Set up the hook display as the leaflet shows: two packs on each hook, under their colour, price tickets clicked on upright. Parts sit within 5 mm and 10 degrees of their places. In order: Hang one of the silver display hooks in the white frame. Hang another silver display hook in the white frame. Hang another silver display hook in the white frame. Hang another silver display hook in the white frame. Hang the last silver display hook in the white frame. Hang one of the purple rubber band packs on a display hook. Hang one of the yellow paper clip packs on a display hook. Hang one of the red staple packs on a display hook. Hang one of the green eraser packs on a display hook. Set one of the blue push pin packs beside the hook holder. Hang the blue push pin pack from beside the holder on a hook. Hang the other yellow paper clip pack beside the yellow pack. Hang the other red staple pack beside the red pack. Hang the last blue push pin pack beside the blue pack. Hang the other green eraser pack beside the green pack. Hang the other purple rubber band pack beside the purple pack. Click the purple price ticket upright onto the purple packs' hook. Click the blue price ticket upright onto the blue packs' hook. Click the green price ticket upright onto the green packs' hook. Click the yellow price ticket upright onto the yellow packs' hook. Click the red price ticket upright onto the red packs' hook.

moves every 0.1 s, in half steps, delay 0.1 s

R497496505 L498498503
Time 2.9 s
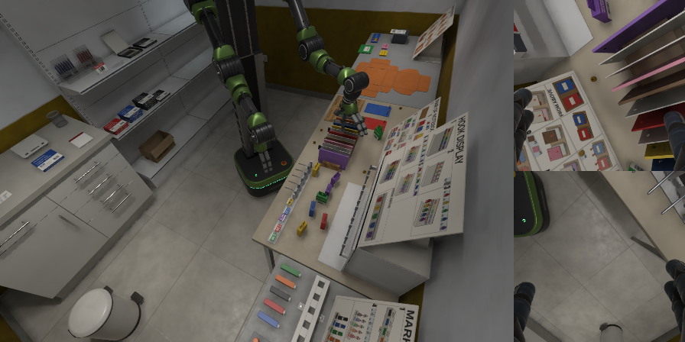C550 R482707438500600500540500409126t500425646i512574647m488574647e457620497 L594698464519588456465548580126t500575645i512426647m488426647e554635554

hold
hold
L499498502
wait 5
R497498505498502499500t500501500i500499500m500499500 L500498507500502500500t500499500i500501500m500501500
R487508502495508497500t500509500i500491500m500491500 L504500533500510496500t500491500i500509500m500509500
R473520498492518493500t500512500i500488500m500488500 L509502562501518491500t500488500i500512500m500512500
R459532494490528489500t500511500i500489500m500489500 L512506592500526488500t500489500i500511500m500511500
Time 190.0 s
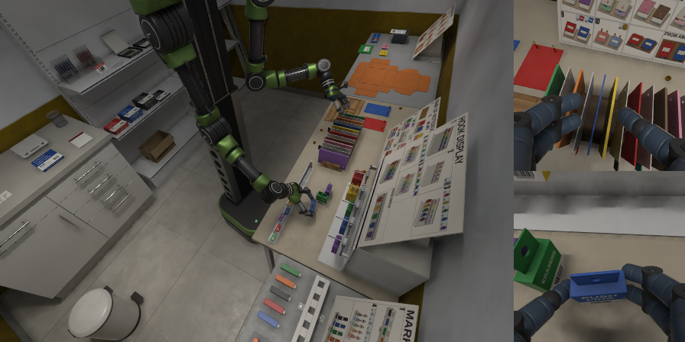C550 R535736385567571476466500406045t500468645i512530646m488530646e439650433 L594695503560577476462500407036t500527645i512474647m488474647e481651527

R499484502i500487497
R500470500
R501448494500502500500
R503432483500504500500
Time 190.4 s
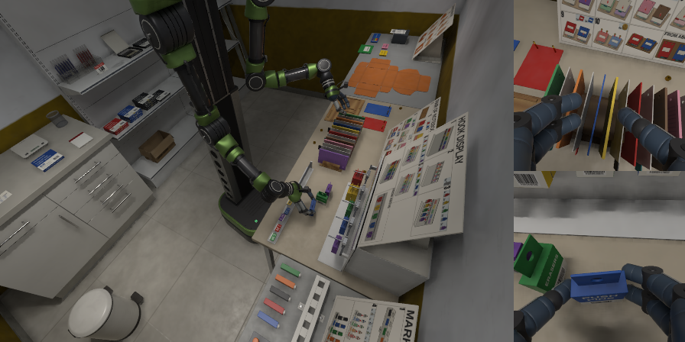C550 R535733385567570476465500406044t500469645i512530646m488530646e438651434 L594695503560577476462500407036t500527645i512474647m488474647e481651527

R509424459500510500500
R515426432500516500500
R525434412500522500500
R533444403500522500500
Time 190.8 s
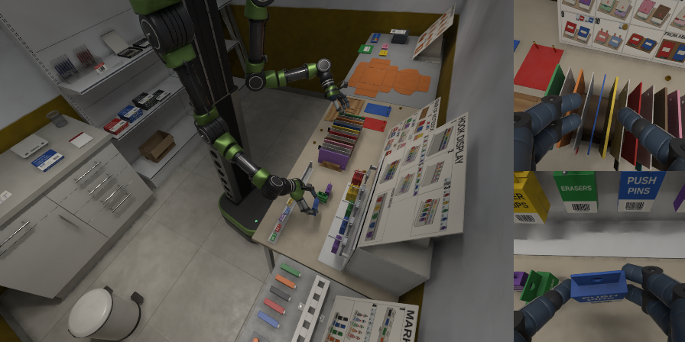C550 R537721378565571472460500408044t500469645i512530646m488530646e437651435 L594695503560577476462500407036t500527645i512474647m488474647e481651527

R545462410498518499500
R551480428500512500500
R550492448500508500500
R540498468
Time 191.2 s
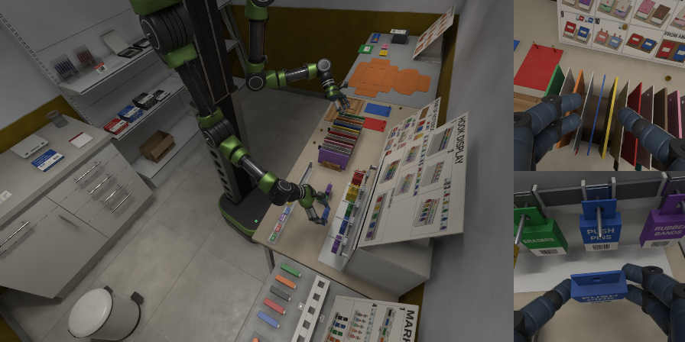C550 R545715363562571465451500413044t500469645i512530646m488530646e444649427 L594695503560577476462500407036t500527645i512474647m488474647e481651527

R524500484
R510500495
hold
hold
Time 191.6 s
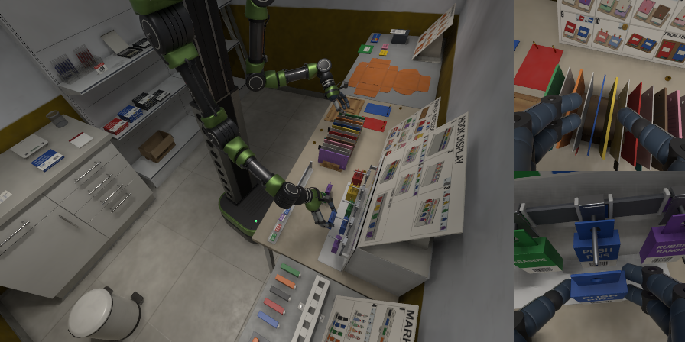C550 R549716360561571465450500414044t500469645i512530646m488530646e449646422 L594695503560577476462500407036t500527645i512474647m488474647e481651527

hold
hold
R505498496
R512498491500502500500
R519496488
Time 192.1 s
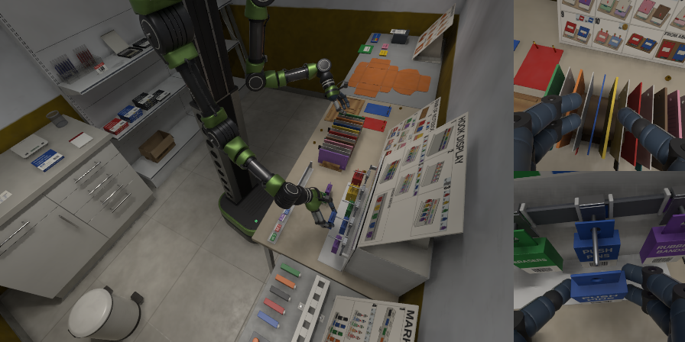C550 R549716359561571465450500414044t500469645i512530646m488530646e449646422 L594695503560577476462500407036t500527645i512474647m488474647e481651527

R522496487
R522498487
R519500488
R512500491
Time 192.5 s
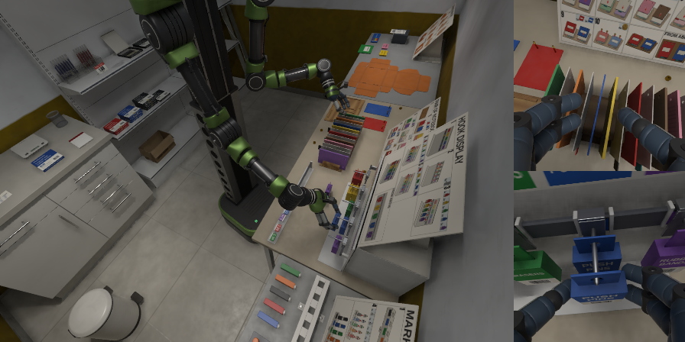C550 R553716357561571464449500414044t500469645i512530646m488530646e453644419 L594695503560577476462500407036t500527645i512474647m488474647e481651527

hold
hold
hold
hold
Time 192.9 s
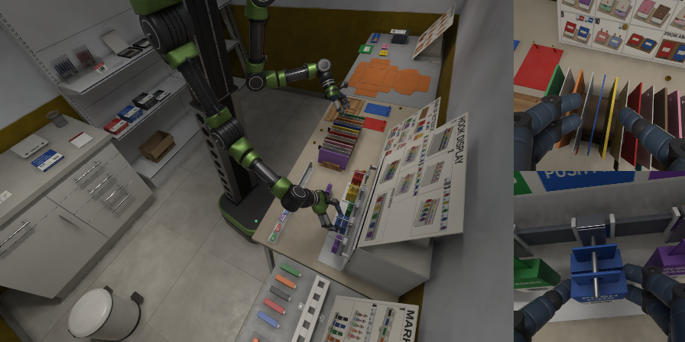C550 R555716356561571464449500414044t500469645i512530646m488530646e455643417 L594695503560577476462500407036t500527645i512474647m488474647e481651527

hold
hold
hold
Rt500508498i500494499m500493499
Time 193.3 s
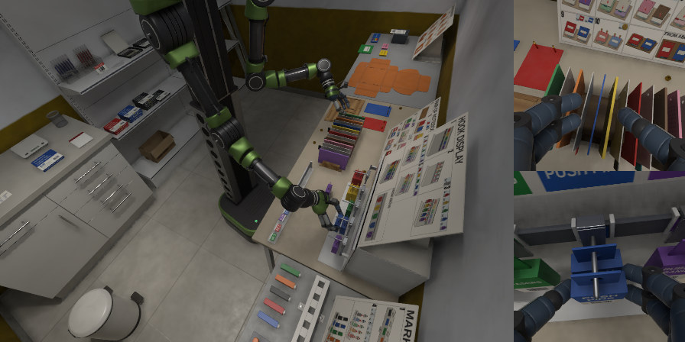C550 R555716356561571464449500414044t500469645i512530646m488530646e455643417 L594695503560577476462500407036t500527645i512474647m488474647e481651527

Rt500501500i500499500m500499500
Rt500498500i500502500m500502500
Rt500497500i500503500m500503500
Rt500497500i500504500m500504500
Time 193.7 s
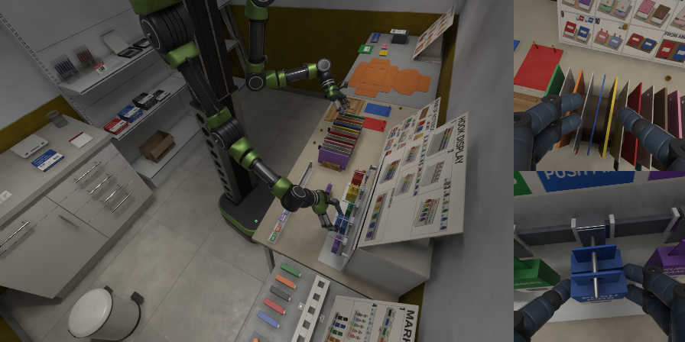C550 R555716356561571464449500414047t500467645i512531646m488532647e455643417 L594695503560577476462500407036t500527645i512474647m488474647e481651527

Rt500493500i500507500m500507500
hold
Ri500505500m500505500
hold
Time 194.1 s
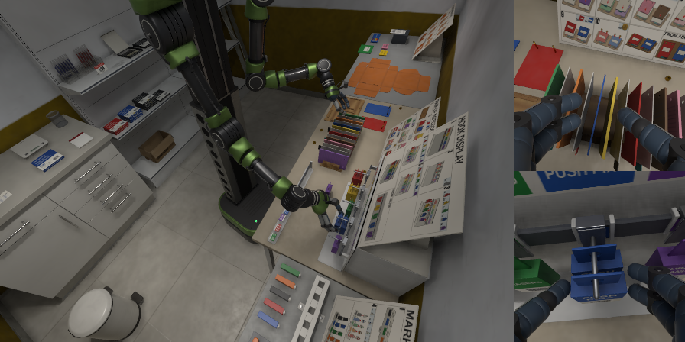C550 R555716356561571464449500414059t500461645i512537646m488537647e455643417 L594695503560577476462500407036t500527645i512474647m488474647e481651527

Rt500499501
R490494505
R476488513
R453478528
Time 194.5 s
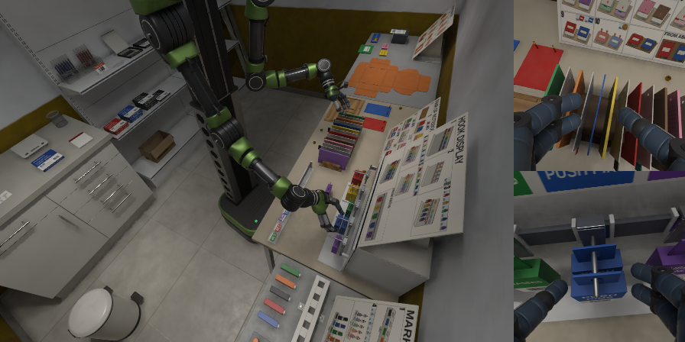C550 R554715356561571464449500414063t500459646i512540646m488540647e455643417 L594695503560577476462500407036t500527645i512474647m488474647e481651527

R430468542
R422464548493494500500
R428468550483486501500
R449480542473478502500
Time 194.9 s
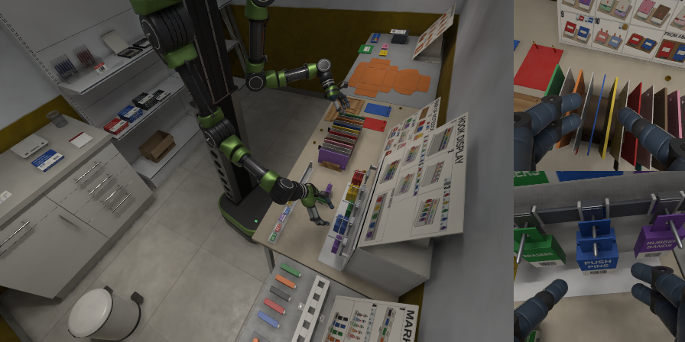C550 R543711363561570464450499413063t500459646i512540646m488540647e444648426 L594695503560577476462500407036t500527645i512474647m488474647e481651527

R475492529466474503500
R493500519463472503500
R502504515460470504500
R502506515462470505500
